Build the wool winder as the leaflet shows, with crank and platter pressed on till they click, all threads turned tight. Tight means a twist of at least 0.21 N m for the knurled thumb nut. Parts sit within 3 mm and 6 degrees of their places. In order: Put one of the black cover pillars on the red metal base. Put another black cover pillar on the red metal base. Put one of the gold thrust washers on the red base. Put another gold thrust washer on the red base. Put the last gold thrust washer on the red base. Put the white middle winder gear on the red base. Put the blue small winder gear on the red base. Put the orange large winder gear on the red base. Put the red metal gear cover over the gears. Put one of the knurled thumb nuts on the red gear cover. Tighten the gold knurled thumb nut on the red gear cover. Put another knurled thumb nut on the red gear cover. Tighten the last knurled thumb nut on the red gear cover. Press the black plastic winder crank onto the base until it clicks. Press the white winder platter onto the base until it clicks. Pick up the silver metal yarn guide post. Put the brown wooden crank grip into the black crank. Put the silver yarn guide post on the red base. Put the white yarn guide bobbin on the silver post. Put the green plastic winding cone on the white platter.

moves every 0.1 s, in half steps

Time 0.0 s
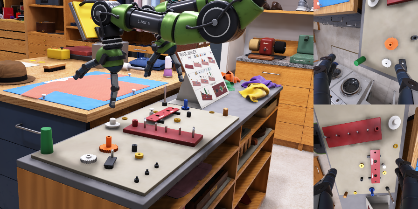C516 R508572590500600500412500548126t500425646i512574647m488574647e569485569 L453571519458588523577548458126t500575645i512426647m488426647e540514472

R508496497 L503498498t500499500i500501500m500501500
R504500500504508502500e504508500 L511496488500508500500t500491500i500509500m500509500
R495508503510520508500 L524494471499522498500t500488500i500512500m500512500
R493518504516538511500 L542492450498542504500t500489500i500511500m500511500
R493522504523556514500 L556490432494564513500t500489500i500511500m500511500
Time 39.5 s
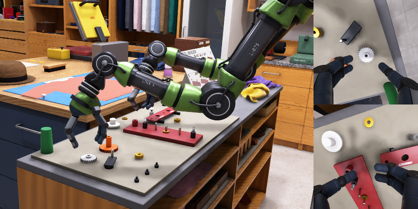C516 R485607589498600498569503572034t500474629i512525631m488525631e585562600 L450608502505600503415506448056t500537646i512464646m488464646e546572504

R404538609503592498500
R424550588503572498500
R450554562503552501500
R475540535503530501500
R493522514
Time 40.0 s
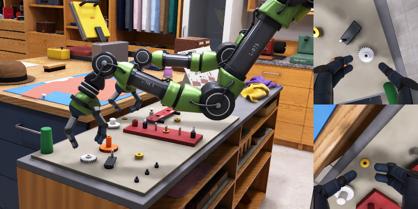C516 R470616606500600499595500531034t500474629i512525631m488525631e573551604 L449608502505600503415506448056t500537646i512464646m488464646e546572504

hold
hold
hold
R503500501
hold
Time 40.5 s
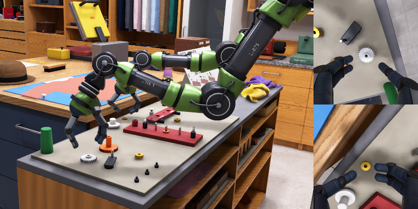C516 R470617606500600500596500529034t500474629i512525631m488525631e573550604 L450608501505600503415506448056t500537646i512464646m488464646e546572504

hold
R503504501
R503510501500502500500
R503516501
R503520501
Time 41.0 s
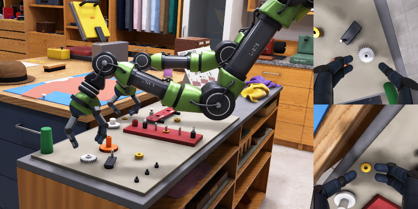C516 R470620606500600500596500528034t500474629i512525631m488525631e572549604 L450608502505600503415506448056t500537646i512464646m488464646e546572504

R503522501
R503518501
R503514501
R503508501
R503504501
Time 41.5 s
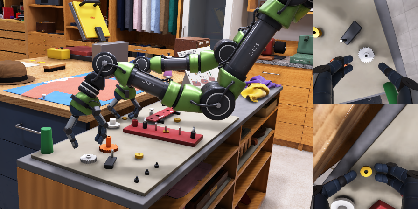C516 R470623606500600500596500528034t500474629i512525631m488525631e571548604 L450608502505600503415506448056t500537646i512464646m488464646e546572504

hold
hold
Rt500504500i500495500m500495500
Rt500505500
Rt500505500i500495500m500495500
Rt500505500i500495500m500495500
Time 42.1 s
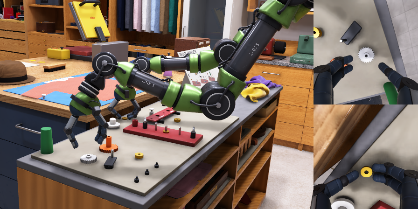C516 R469624607500600500596500528024t500479629i512520631m488520631e571548604 L450608502505600503415506448056t500537646i512464646m488464646e546572504

Rt500505500i500495500m500495500
Rt500505500i500495500m500495500
Rt500505500i500495500m500495500
Rt500505500i500495500m500495500
Rt500501500i500499499m500499499
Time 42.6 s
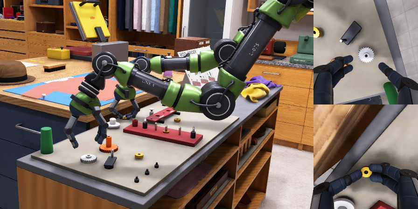C516 R469623607500600500596500528012t500485630i512515632m488515632e571548604 L450608502505600503415506448056t500537646i512464646m488464646e546572504

Rt500501499i500498498m500498498
Rt500502498i500497498m500497498
Rt500503498
hold
hold
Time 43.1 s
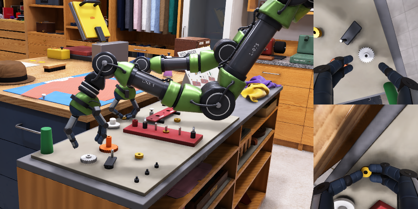C516 R469623607500600500596500528011t500486628i512514631m488514631e571548604 L450608502505600503415506448056t500537646i512464646m488464646e546572504

hold
R503498501
R503496501
hold
R504492499
R504482499
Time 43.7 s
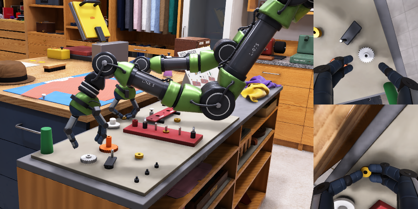C516 R469623607500600500596500528010t500486628i512513631m488514631e571548604 L449608502505600503415506448056t500537646i512464646m488464646e546572504

R505466497500496500500
R511442488500492500500
R524422475500488500500
R541414454500482500500
R559416433500476500500
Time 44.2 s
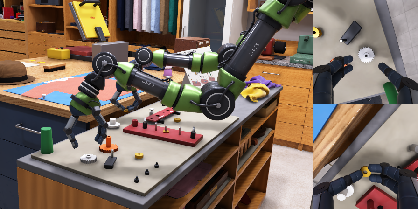C516 R472612603500600500594500534010t500486628i512513631m488513631e576553602 L449608502505600503415506448056t500537646i512464646m488464646e546572504

R575432410500470500500
R587450392500468500500
R595474382500466500500
R598492380499466498500
R595512382499468498500
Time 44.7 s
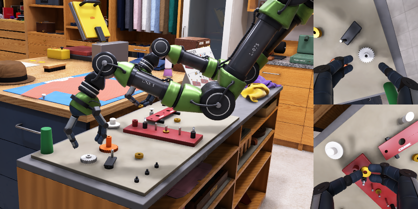C516 R489603582499600500585501553010t500486628i512513631m488513631e589565595 L450608501505600503415506448056t500537646i512464646m488464646e546572504

R589524391499472498500
R570534413499478498500t500503499
R551538440499484498500
R528528467
R514516486
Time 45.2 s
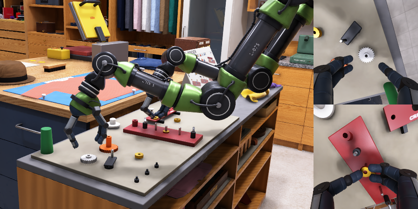C516 R502609565500600500576500566010t500486629i512513631m488514631e599571590 L450608501505600503415506448056t500537646i512464646m488464646e546572504

hold
hold
hold
R504502502492500506500
R505506504486498512500
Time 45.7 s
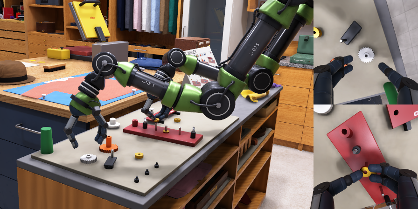C516 R502610564499600498575502566010t500486629i512513631m488514631e600571590 L450608501505600503415506448056t500537646i512464646m488464646e546572504

R505508504486498512500
R504508502
R503508501
R503510501
R503512501
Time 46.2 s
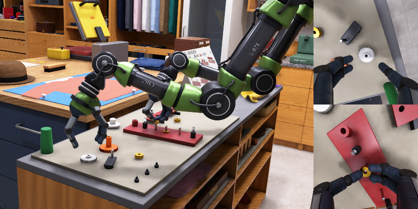C516 R502612564494600493574509566010t500486629i512513631m488514631e603573592 L450608502505600503415506448056t500537646i512464646m488464646e546572504

R503512501
R503516501
R503522501
R503526501
R503526501i500499500
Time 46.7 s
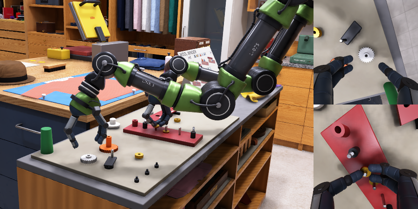C516 R502616564495600493574509566010t500486629i512513631m488514631e604573592 L450608502505600503415506448056t500537646i512464646m488464646e546572504

R503522501t500501500m500499500
R503516501t500499500i500501500m500501500
R503510501t500497500i500502500m500502500
Rt500496500i500504500m500504500
Rt500494500i500506500m500506500
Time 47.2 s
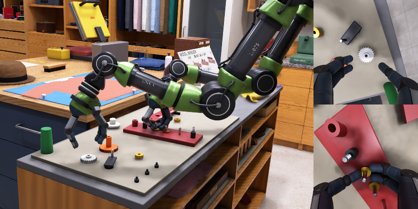C516 R502619564494600493574509566016t500483629i512516631m488516631e604573592 L450608502505600503415506448056t500537646i512464646m488464646e546572504

hold
hold
Rt500498501i500502500
R503484501t500494501i500506500m500505500
R503460501i500505500m500505500
R508444509t500496500
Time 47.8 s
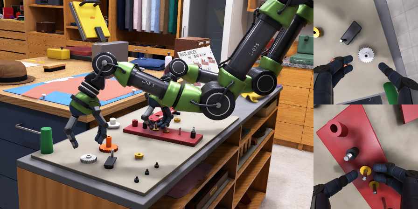C516 R502617564494600493574509566030t500475630i512523631m488523631e604573592 L450608502505600503415506448056t500537646i512464646m488464646e546572504

R521444525
R541454547502500499500
R561466570
R581476593503500498500
R595482612
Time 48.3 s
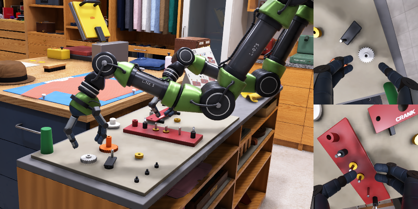C516 R511608575494600494575508566033t500474630i512525631m488525631e611576595 L450608502505600503415506448056t500537646i512464646m488464646e546572504

R605486623502500496500
R610490626504500495500
R611494628
R611498628504500495500
R612500630504500495500
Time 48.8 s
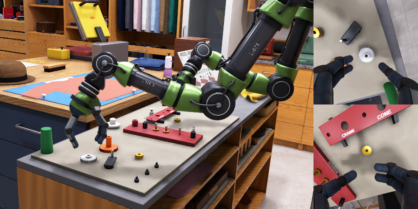C516 R532606600496600495575506566033t500474630i512525631m488525631e628581600 L450608502505600503415506448056t500537646i512464646m488464646e546572504

R612504630505500497500
R609510629505500497500
R609516629504500495500
R608524628504500495500
R605534623504500495500
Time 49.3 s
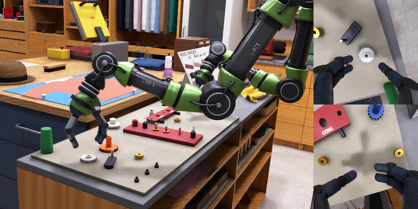C516 R554609627498600498575503566033t500474630i512525631m488525631e640582600 L450608502505600503415506448056t500537646i512464646m488464646e546572504

R591542605
R571550582503500498500
R547544553503500498500
R526530528
hold
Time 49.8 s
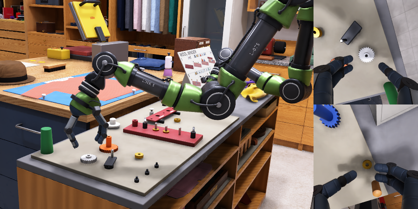C516 R568617643499600499575501566033t500474630i512525631m488525631e643582598 L450608502505600503415506448056t500537646i512464646m488464646e546572504

hold
hold
hold
R500504500
R500510500
R498518501
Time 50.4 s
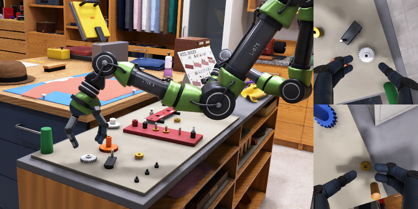C516 R568618643500600500575500566033t500474630i512525631m488525631e643582598 L450608502505600503415506448056t500537646i512464646m488464646e546572504

R500522500
R501522502
R503520501
R503516501
R502512499
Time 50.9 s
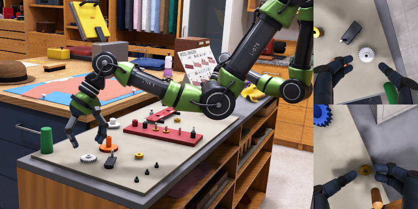C516 R568623643500600500575500566033t500474630i512525631m488525631e643582597 L450608502505600503415506448056t500537646i512464646m488464646e546572504

hold
hold
hold
Rt500504500i500496500m500496500
Rt500505500i500495500m500495500
Rt500505500i500495500m500495500
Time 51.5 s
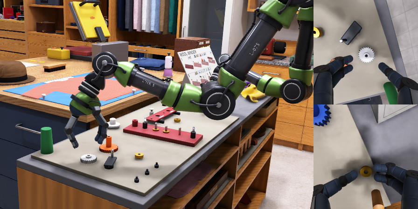C516 R568623643500600500575500566028t500477629i512522631m488522631e644582597 L450608502505600503415506448056t500537646i512464646m488464646e546572504

Rt500505500i500495500m500495500
Rt500505500i500495500m500495500
Rt500505500i500495500m500495500
Rt500505500i500495500m500495500
Rt500505500i500495500m500495500
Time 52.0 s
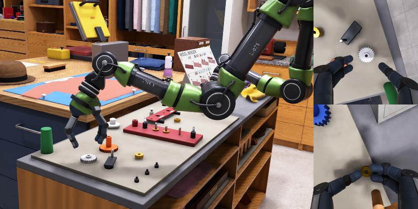C516 R568623643500600500575500566015t500484630i512515631m488516631e644582597 L450608502505600503415506448056t500537646i512464646m488464646e546572504

Rt500501499i500499499m500499499
Rt500502498i500498498m500498498
Rt500502498i500497498m500497498
Rt500503498
hold
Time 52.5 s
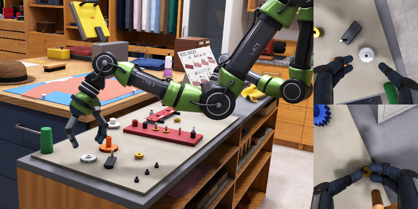C516 R568623643500600500575500566012t500486628i512514631m488515631e644582597 L450608502505600503415506448056t500537646i512464646m488464646e546572504

hold
Rt500502500
R503498501
R503496501
R503492501
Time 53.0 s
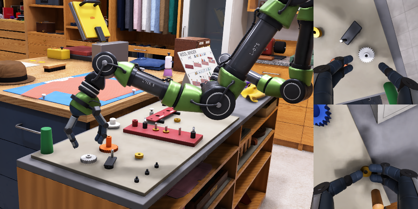C516 R568623643500600500575500566011t500486629i512514631m488515631e643582597 L450608502505600503415506448056t500537646i512464646m488464646e546572504

R502474499
R498454494
R490442478
R480440456
R465446425
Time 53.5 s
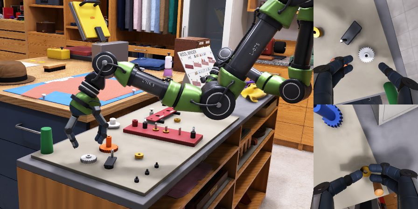C516 R566615640500600500575500566011t500486629i512514631m488514631e643582598 L450608502505600503415506448056t500537646i512464646m488464646e546572504

R453452399
R444462379
R439468368t500503498
R436476363
R434482359
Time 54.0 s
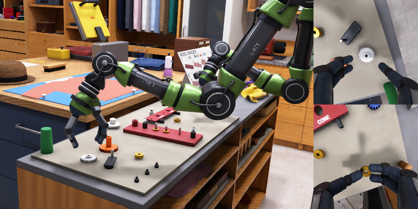C516 R555607617501600501575499566011t500486629i512514631m488514631e642582598 L450608502505600503415506448056t500537646i512464646m488464646e546572504

R434490359
R434494359
R434498359
R434500359
R434504359
